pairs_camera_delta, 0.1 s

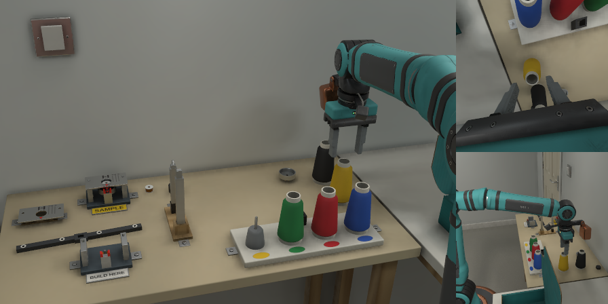R 280 -5 1282, -1 88 47, -96 11 -24, 56. Camera 734, 1 -88 -47

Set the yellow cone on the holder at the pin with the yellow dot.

position x=+0 y=+5 z=+2
